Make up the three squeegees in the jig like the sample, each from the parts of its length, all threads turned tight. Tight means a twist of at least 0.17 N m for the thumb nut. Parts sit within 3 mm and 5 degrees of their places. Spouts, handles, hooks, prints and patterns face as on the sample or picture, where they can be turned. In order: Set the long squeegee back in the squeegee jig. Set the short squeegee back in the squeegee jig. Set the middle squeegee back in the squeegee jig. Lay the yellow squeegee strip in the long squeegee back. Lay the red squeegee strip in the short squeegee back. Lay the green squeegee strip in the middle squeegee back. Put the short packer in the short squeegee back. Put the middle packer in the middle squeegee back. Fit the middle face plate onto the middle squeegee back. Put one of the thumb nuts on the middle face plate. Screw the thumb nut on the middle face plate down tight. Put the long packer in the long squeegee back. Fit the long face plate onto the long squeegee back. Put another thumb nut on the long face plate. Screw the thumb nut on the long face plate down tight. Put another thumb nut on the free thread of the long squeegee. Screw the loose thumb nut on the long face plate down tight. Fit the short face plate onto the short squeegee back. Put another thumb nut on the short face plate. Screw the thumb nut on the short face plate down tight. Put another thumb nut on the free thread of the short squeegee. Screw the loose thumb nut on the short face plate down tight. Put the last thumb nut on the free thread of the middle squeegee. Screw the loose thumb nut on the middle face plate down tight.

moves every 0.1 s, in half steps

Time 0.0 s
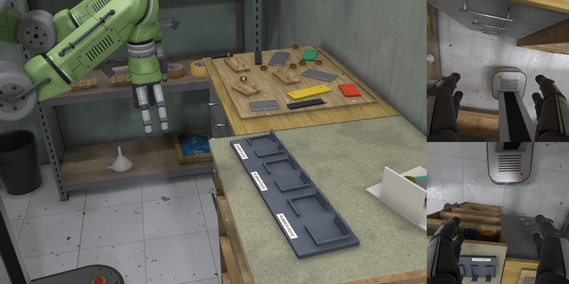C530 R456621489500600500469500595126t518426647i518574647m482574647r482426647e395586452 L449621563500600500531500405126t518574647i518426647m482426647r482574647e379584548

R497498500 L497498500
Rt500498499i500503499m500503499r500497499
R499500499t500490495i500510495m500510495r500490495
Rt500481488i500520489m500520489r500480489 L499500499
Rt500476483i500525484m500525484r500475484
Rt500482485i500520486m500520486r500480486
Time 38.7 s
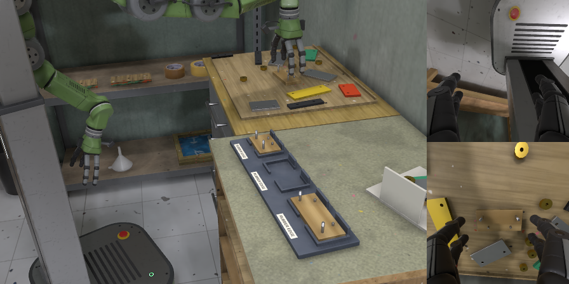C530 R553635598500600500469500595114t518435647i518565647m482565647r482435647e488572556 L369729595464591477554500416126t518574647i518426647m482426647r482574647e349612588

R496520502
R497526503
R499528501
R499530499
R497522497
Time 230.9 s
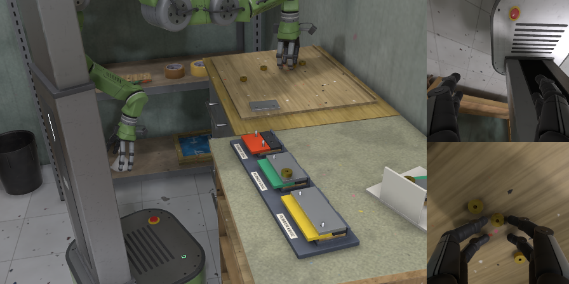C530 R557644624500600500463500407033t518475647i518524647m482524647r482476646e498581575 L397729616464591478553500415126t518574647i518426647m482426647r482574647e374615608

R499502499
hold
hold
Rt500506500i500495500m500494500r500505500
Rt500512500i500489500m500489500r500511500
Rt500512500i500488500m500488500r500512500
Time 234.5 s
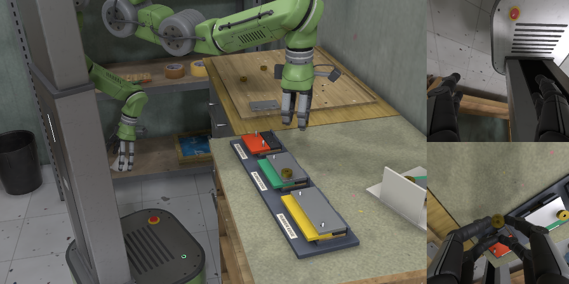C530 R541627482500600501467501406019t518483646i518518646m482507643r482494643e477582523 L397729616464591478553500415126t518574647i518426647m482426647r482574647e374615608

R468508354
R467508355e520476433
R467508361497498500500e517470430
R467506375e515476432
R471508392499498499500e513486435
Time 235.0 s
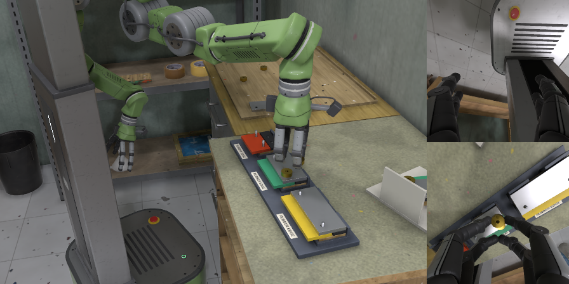C530 R533629447500600501468501405019t518483646i518518646m482507643r482494643e482577506 L397729616464591478553500415126t518574647i518426647m482426647r482574647e375614608

R475504413e510488446
R483502437e508488460
R489500462
R494500480
Rt500506498i500490497m500502501r500498501
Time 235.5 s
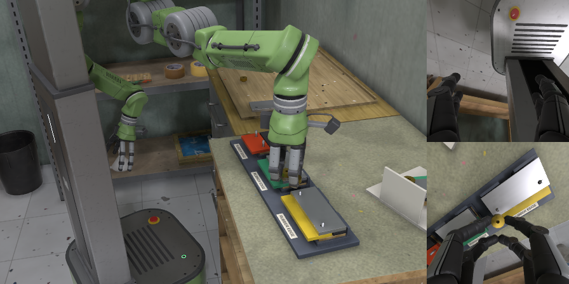C530 R530630435500600501469501405019t518483646i518518646m482507643r482494643e484574496 L397729616464591478553500415126t518574647i518426647m482426647r482574647e374615608

R499498499t500504499i500494498m500505502r500495502
hold
hold
hold
hold
R499498504
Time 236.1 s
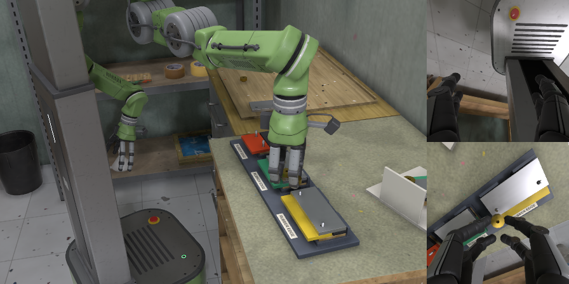C530 R530630434500600500469500405020t518482647i518518646m482512645r482489645e484574496 L397729616464591478553500415126t518574647i518426647m482426647r482574647e374615608

hold
hold
hold
R506502500
R511506500
R513512498
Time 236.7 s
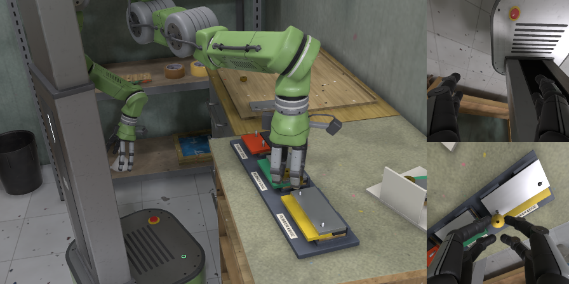C530 R531631434500600500469500405020t518482647i518518646m482512645r482489645e484574496 L397729616464591478553500415126t518574647i518426647m482426647r482574647e374615608

R508516500
R504518498
R501516501
R499514501
R499510501
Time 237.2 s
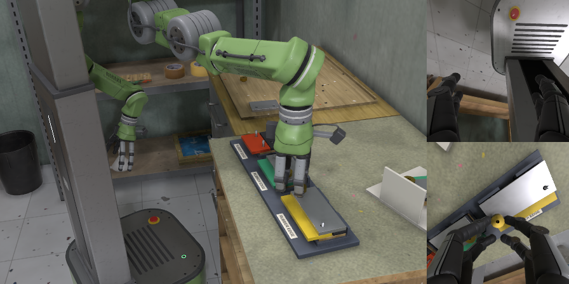C530 R532635434500600500469501405020t518482647i518518646m482512645r482489645e485576495 L397729616464591478553500415126t518574647i518426647m482426647r482574647e374615608

R499504501
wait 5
R499500501
hold
hold
R499500504500514500500
R500500506500532500500
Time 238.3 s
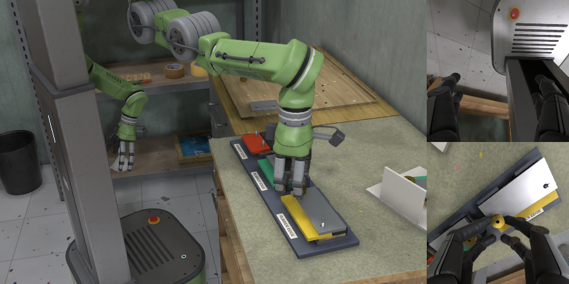C530 R532636434501600500463500407019t518483647i518518646m482512645r482489645e485577495 L397729616464591478553500415126t518574647i518426647m482426647r482574647e374615608

R503500508500556500500
R506500511500574500500
R509498511500594500500
R512498511500608500500t500506498i500493498m500499499r500501499
R514498508500614500500i500491498m500497499r500502499
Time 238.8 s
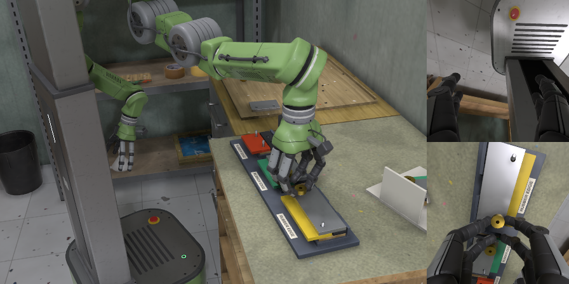C530 R535637437500600500408500460018t518483647i518518646m482511644r482489644e486580496 L397729616464591478553500415126t518574647i518426647m482426647r482574647e374615608

R514500505500614500500t500508497i500490497m500496498r500504498
R514500502500614500500i500489496m500495498r500504498
R514498500500616500500t501509496i500487495m500495498r500505498
R514498497500614500500
R513498493500616500500
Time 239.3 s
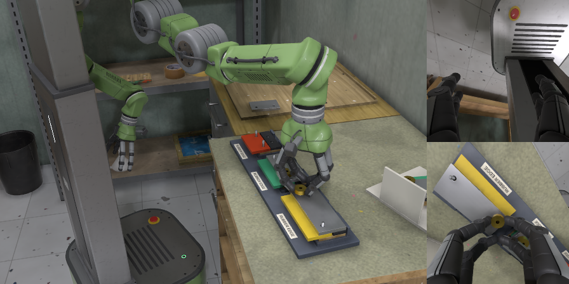C530 R539637436500600500418500557017t519483646i518517646m482507643r482493643e489584495 L397729616464591478553500415126t518574647i518426647m482426647r482574647e374615608

R510498490500614500500
R508498488500616500500
R504498487500614500500
R501498484500614500500
R498498484500614500500
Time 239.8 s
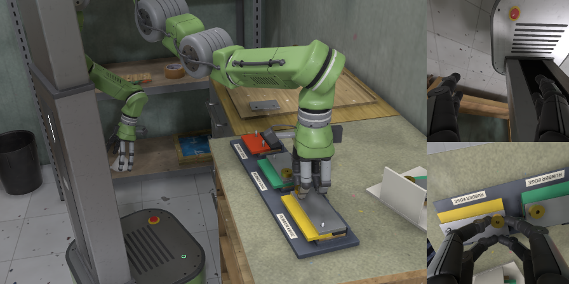C530 R541637432500600500506500600017t519483646i518517646m482507643r482493643e492585491 L397729616464591478553500415126t518574647i518426647m482426647r482574647e374615608

R494498486499616499500
R491498486499616499500
R488498489500614500500
R486498492500616500500
R484500493500614500500
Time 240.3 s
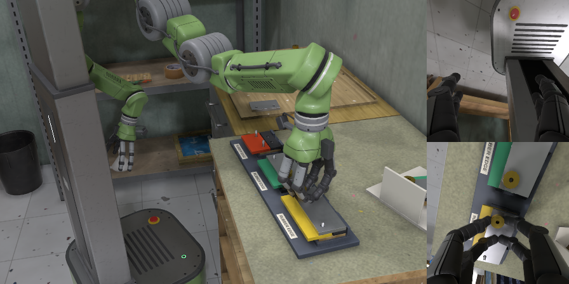C530 R538637429500600500589500546017t519483646i518517646m482507643r482493643e491587489 L397729616464591478553500415126t518574647i518426647m482426647r482574647e374615608

R483498498500614500500
R483498500500616500500
R483500503500616500500
R483498506500614500500
R485498510500614500500
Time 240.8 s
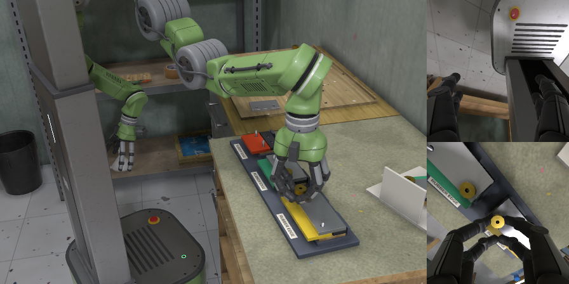C530 R534637429500600500585500448017t519483646i518517646m482507643r482493643e489591489 L397729616464591478553500415126t518574647i518426647m482426647r482574647e374615608

R488500513500614500500
R489500514500614500500
R492498517500610500500
R495498514500592500500
R497500511500568500500
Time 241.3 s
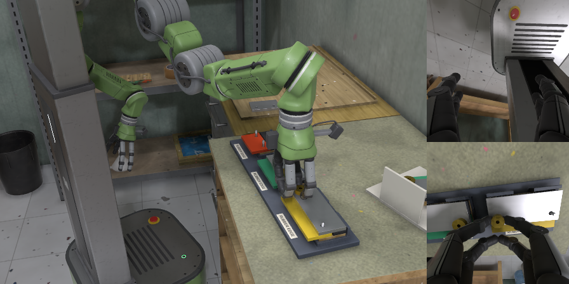C530 R532637432500600500511500401017t519483646i518517646m482507643r482493643e487595492 L397729616464591478553500415126t518574647i518426647m482426647r482574647e374615608

R499498507500538500500
hold
hold
hold
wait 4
Rt500505499i501494498m500499500r500501500
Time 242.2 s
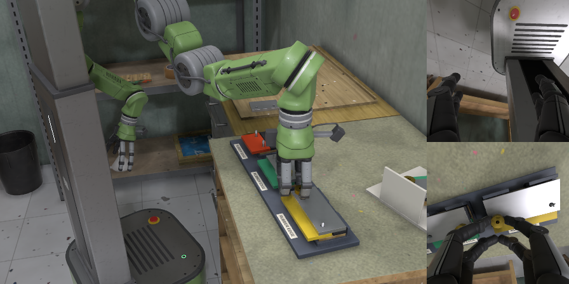C530 R532637433500600500500500400017t519483646i518517646m482507643r482493643e487595492 L397729616464591478553500415126t518574647i518426647m482426647r482574647e374615608

R500498500500496500500t500501500i500499500m500499500r500501500
R500496500500492500500t500499500i500501500m500501500r500499500
R500496500500484500500t500499500i500502500m500502500r500498500
R500496497500468500500t500498500i500502500m500503500r500497500
R500494494500450500500t500497500i500502500m500503500r500497500
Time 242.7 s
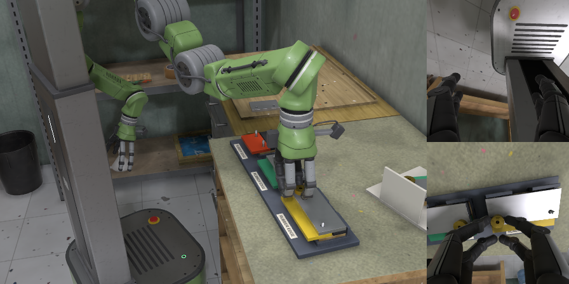C530 R532636432500600500518500402023t519481647i518520646m482509643r482491643e488594492 L397729616464591478553500415126t518574647i518426647m482426647r482574647e374615608

R503494491500422500500i500502500
R507496487500396500500t500499499i500501500m500506501r500494501
R510498487500384500500m500508503r500492503
R511496488501384499500m500508503r500491503
R514496494501382499500t500500501m500506502
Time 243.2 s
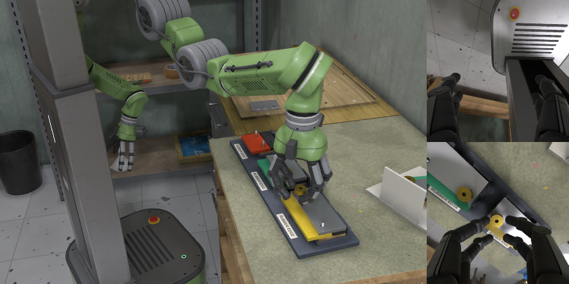C530 R535636429500600501590500456026t519479646i518521646m482518646r482482646e489590489 L397729616464591478553500415126t518574647i518426647m482426647r482574647e374615608

R514496497499382499500m500504501r500496501
R516496501499382499500
R517496505500382500500
R516496507500382500500
R514498511499382499500
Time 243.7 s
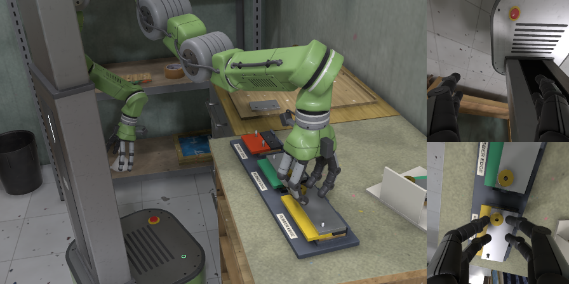C530 R539635429500600500583500556026t519479647i518521646m482520646r482480646e492586488 L397729616464591478553500415126t518574647i518426647m482426647r482574647e374615608

R510498515499382499500
R508498518500382500500r500499500
R505496518500382500500e500486511 Le500502500
R502498518500382500500
R498498520500382500500
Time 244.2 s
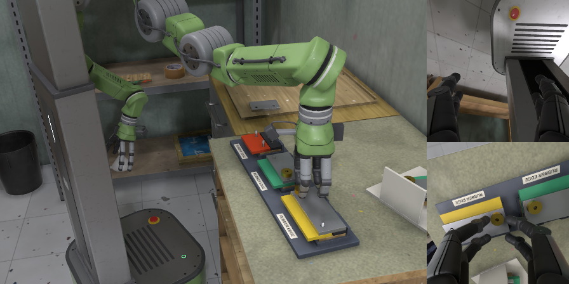C530 R541635433500600500491500600026t519479647i518521646m482520646r482479646e492584491 L397729616464591478553500415126t518574647i518426647m482426647r482574647e374615608

R493498519500384500500
R492498517500382500500
R488498516500382500500
R485498513500382500500
R482500510500382500500
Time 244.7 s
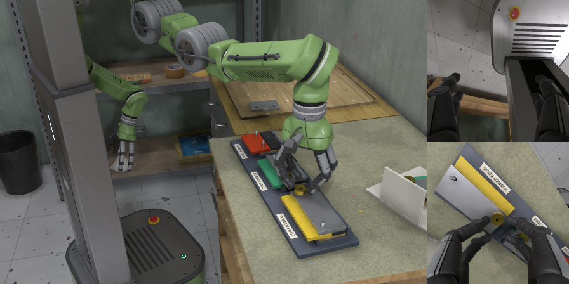C530 R538635437500600500409500542026t519479647i518521646m482520646r482479646e489583495 L397729616464591478553500415126t518574647i518426647m482426647r482574647e374615608

R482498505500382500500
R480500503500382500500
R480498498501382499500
R482498496500382500500
R483500492500382500500
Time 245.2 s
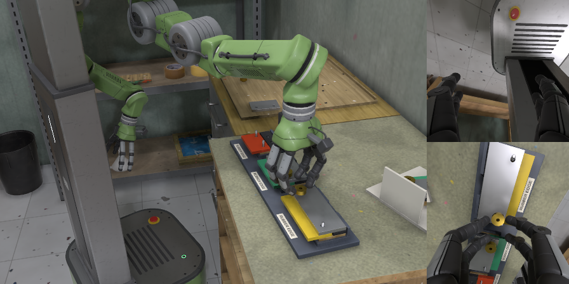C530 R534635437500600500419500441026t519479647i518521646m482520646r482479646e486580496 L397729616464591478553500415126t518574647i518426647m482426647r482574647e374615608

R486502489500386500500
R490502490500406500500
R494500492500432500500
R497500497500462500500
hold
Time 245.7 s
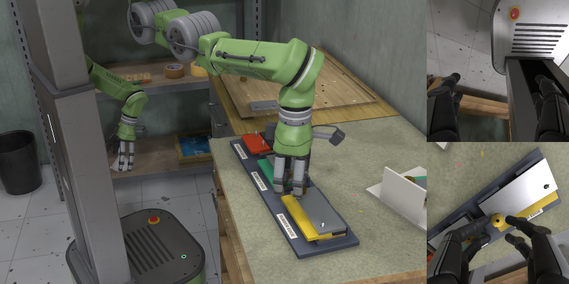C530 R532636434500600500469500405026t519479647i518521646m482520646r482479646e485576495 L397729616464591478553500415126t518574647i518426647m482426647r482574647e374615608

hold
R499498501
Rt500504499i500498500m500498500r500502500
Rt500506499i500496500m500496500r500507500
R500498500i500496500r500509500
R500498500500504500500t499500500i500499500m500496500r500504500
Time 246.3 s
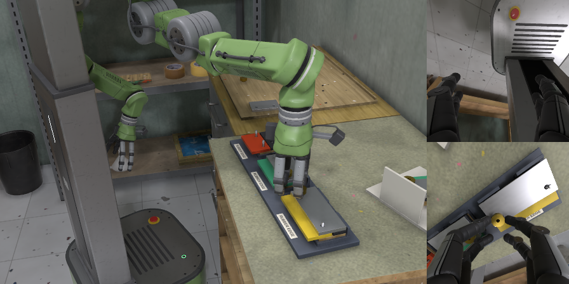C530 R532636434500600500469500405021t519482647i518519647m482518646r482484646e485577495 L397729616464591478553500415126t518574647i518426647m482426647r482574647e374615608

R500498503500512500500t500499500i500501500m500496500r500504500
R500498506499528499500m500496501
R503500508500548500500t500502499i500498499m500501500r500501500
R506498511500578500500t500505498i500493498m500496498r500504498
R510498512500602500500t500509497i500488496m500492496r500509496
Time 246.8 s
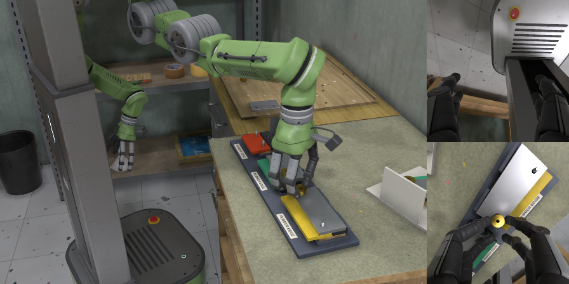C530 R533636436500600500431500428020t518483646i518518646m482513646r482488645e486578496 L397729616464591478553500415126t518574647i518426647m482426647r482574647e374615608

R513498512500614500500t500510497i500486495m500489495r500511495
R516498510500618500500
R516498507500620500500i500486495r500505498
R517498502500620500500
R516498498500618500500
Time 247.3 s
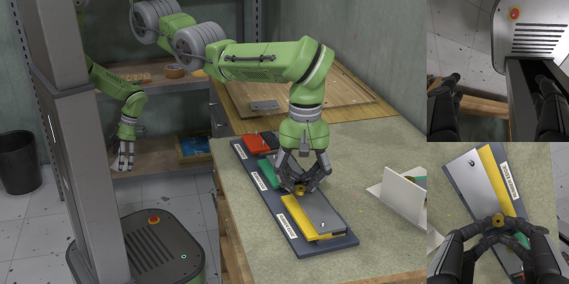C530 R538636437500600500403500524017t518484646i518517646m482507643r482495643e488583496 L397729616464591478553500415126t518574647i518426647m482426647r482574647e374615608

R515500495500620500500
R514500491500620500500
R511498488500618500500
R508498486500620500500
R505498486500620500500
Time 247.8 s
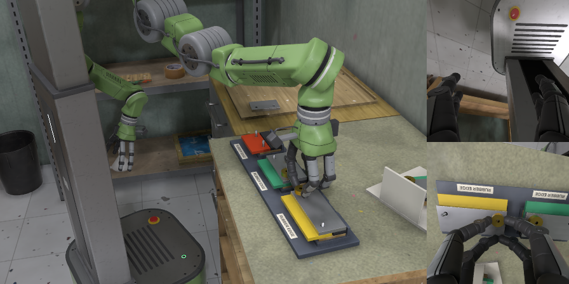C530 R541636434500600500475500597017t518484646i518517646m482507643r482495643e491585492 L397729616464591478553500415126t518574647i518426647m482426647r482574647e374615608

R501498484500618500500
R498498484500618500500
R493498485500620500500
R491500486500620500500
R488500489500620500500
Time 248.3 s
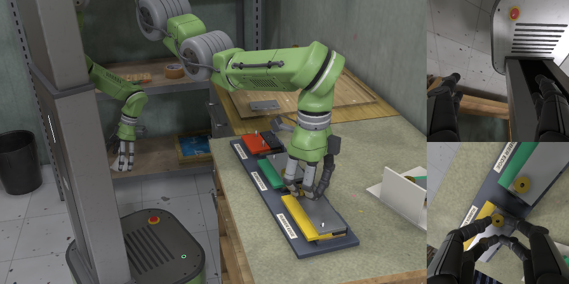C530 R540636429500600500572500569017t518484646i518517646m482507643r482495643e492586489 L397729616464591478553500415126t518574647i518426647m482426647r482574647e374615608

R484498490500618500500
R483500495500618500500i500488496
R480500498500620500500
R482498502500618500500
R482498505500618500500
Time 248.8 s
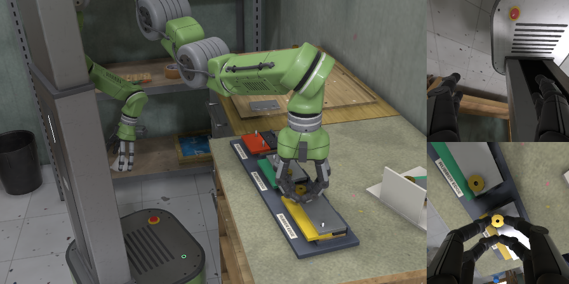C530 R535636429500600500596500471017t518483646i518517646m482507643r482495643e490589489 L397729616464591478553500415126t518574647i518426647m482426647r482574647e374615608

R483500509500618500500
R483500512500620500500
R488500516500620500500
R490500516501616501500
R493500516501596501500
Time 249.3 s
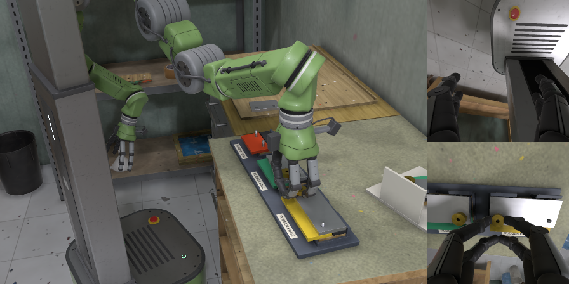C530 R532636432500600500523500403017t518483646i518517646m482507643r482495643e488594491 L397729616464591478553500415126t518574647i518426647m482426647r482574647e374615608

R496498510500570500500
R497500506500538500500
hold
hold
hold
R499498501500498500500t500505498i500494498m500498499r500502499
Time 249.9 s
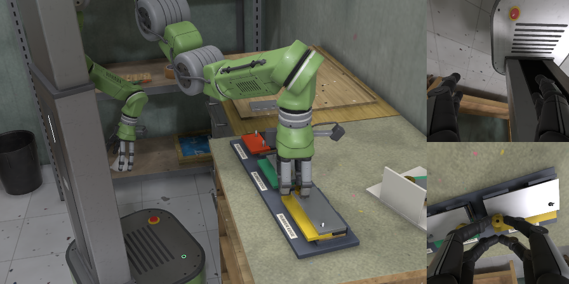C530 R532636433500600500500500400017t518483646i518517646m482507643r482495643e487595492 L397729616464591478553500415126t518574647i518426647m482426647r482574647e374615608

R499498501500496500500t500501500i500500501m500499500r500501500
R497498500500492500500t500499500i500501500m500501500r500499500
R499498499500484500500t500498500i500501500m500502500r500498500
R498496496500468500500t500498500i500502499m500503500r500497500
R500494494500448500500t500497500i500503500m500503500r500497500
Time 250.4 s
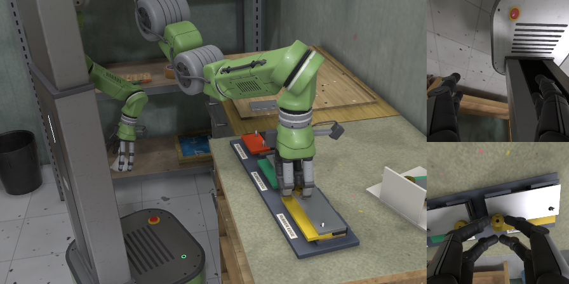C530 R532636432500600501513501401022t518481647i518519647m482509643r482493643e487594491 L397729616464591478553500415126t518574647i518426647m482426647r482574647e374615608

R504494490499422499500t500497500i500503500m500503500r500497500
R507496487499398499500t500498500
R510498487500384500500t500500499i500501500m500505501r500494501
R512498490499382501500t500501500m500506502r500491502
R515496493499382499500m500507503r500491503
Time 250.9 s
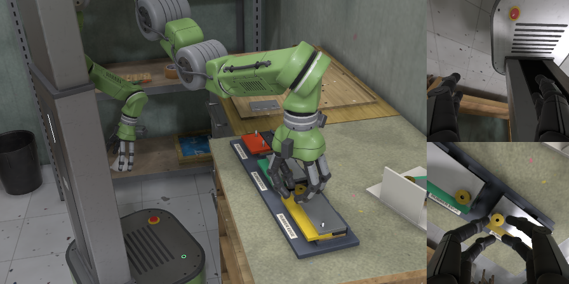C530 R534636429500600500585500447027t518479646i518522646m482515644r482487644e489590489 L397729616464591478553500415126t518574647i518426647m482426647r482574647e374615608

R516498498499382499500m500506502r500493502
R516498501499382499500r500496502e510476498 Le499500501
R517498505500382500500r500497501e508476500
R517498508500382500500
R516496510500382500500m500501501
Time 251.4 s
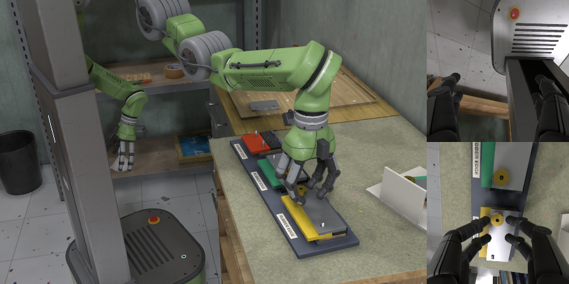C530 R539636429500600500588500547026t518479647i518522646m482520646r482479646e492585488 L397729616464591478553500415126t518574647i518426647m482426647r482574647e374614608

R512498514499382499500
R509498517499382499500t500499500
R503500520500382500500
R500498520500382500500
R498498520500382500500
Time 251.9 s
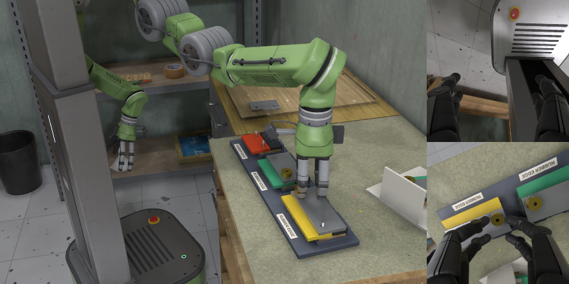C530 R541636433500600500502500600027t518478647i518522646m482521647r482479647e492584491 L397729616464591478553500415126t518574647i518426647m482426647r482574647e374615608

R496498518500382500500
R492498517500382500500
R488498516500382500500
R483498515499382499500
R482500510500382500500
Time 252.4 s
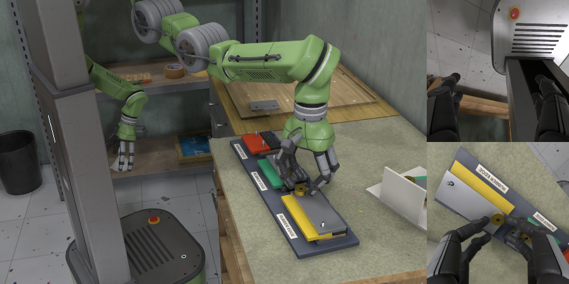C530 R539636436500600500420500560027t518478647i518522646m482521647r482479647e489583495 L397729616464591478553500415126t518574647i518426647m482426647r482574647e374615608

R480498506500384500500
R480498500500384500500
R480500498500382500500
R483498495500382500500
R484500493500382500500
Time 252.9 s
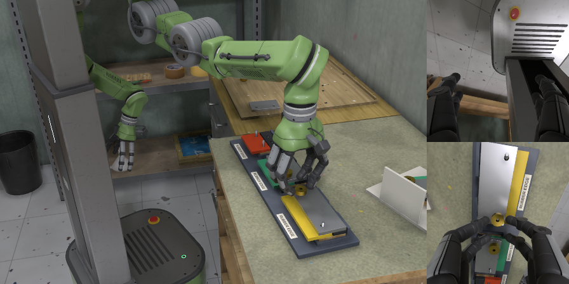C530 R534636437500600500413500451027t518478647i518522646m482521647r482479647e486580496 L397729616464591478553500415126t518574647i518426647m482426647r482574647e374615608

R486500489500386500500
R490502490500404500500e497478494 Le500502500
R494502492500432500500
R497500497499462499500
hold
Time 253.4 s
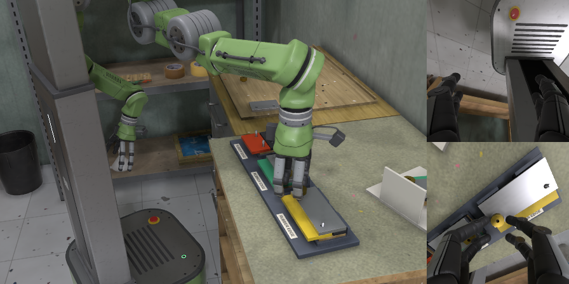C530 R532636434500600500468500405027t518478647i518522646m482521647r482479647e485576495 L397729616464591478553500415126t518574647i518426647m482426647r482574647e374615608

R497498503500498500500
R499498501
hold
Rt500503500i500498500m500497500r500503500
Rt500505500i500495500m500494500r500505500
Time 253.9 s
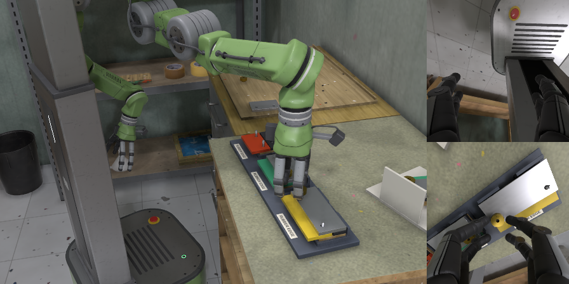C530 R532636434500600500469500405027t518479647i518521646m482521647r482479647e485576495 L397729616464591478553500415126t518574647i518426647m482426647r482574647e374615608

R499498501500502500500t500505500
R500498503500506500500t500503500i500495500m500494500r500505500
R500498503500512500500t500500499i500501500m500495500r500505500
R502498504500526500500t500503499i500497499m500498499r500502499
R503500508500546500500t500507498i500492497m500494497r500505498
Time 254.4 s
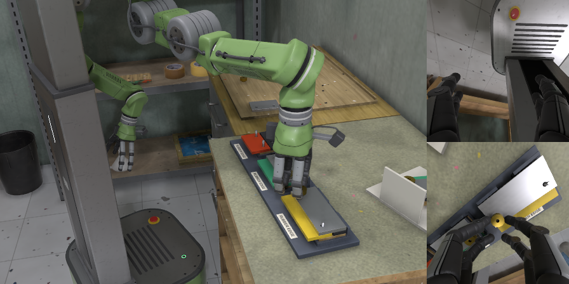C530 R532636434500600500463500407022t518481647i518519647m482514647r482486647e485576495 L397729616464591478553500415126t518574647i518426647m482426647r482574647e374615608

R506498511500576500500t500510497i500486495m500490495r500509496
R509498514500604500500
R513498512500618500500t500509497i500486495m500493497r500507497
R516498510500620500500
R517498505500618500500
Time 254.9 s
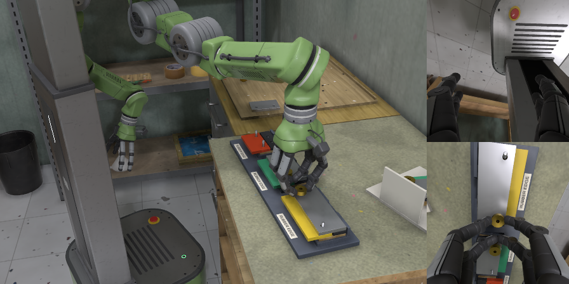C530 R535636437500600500404500473018t518484647i518517646m482506643r482493643e487581496 L397729616464591478553500415126t518574647i518426647m482426647r482574647e374615608

R517498502500618500500
R516498498500618500500
R515498495500620500500
R514498491500620500500
R511498488500620500500
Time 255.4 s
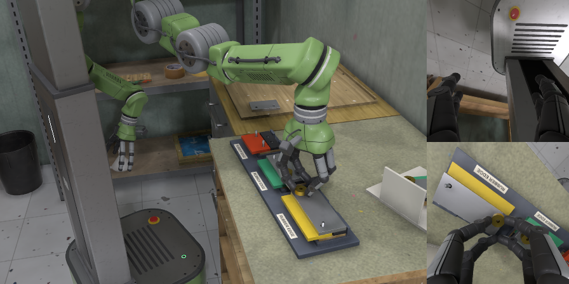C530 R540637436500600500429500571018t518484647i518517646m482506643r482493643e490583494 L397729616464591478553500415126t518574647i518426647m482426647r482574647e374615608

R508498486500618500500
R505498486500618500500
R501498484500618500500
R498498484500620500500
R495498485500620500500
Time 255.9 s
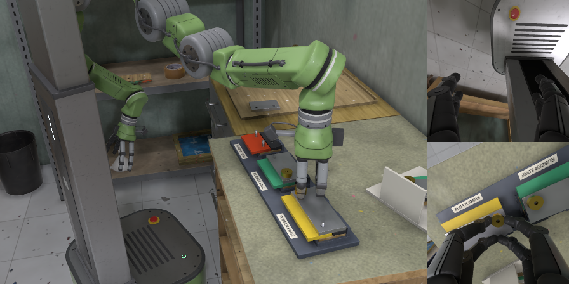C530 R541637431500600500527500596018t518484647i518517646m482506643r482493643e492585490 L397729616464591478553500415126t518574647i518426647m482426647r482574647e374615608

R491498486500618500500
R487498488500620500500
R484498490500620500500
R483498495500618500500
R482500499500618500500
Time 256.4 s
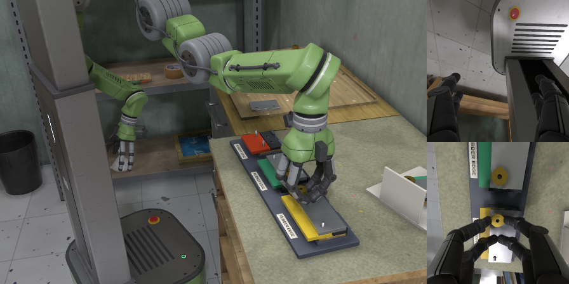C530 R538637428500600500597500523017t518483647i518517646m482506643r482493643e491587488 L397729616464591478553500415126t518574647i518426647m482426647r482574647e374615608

R482500502500620500500
R482498505500620500500
R483498509501620501500
R485500513501620501500
R488500516500618500500
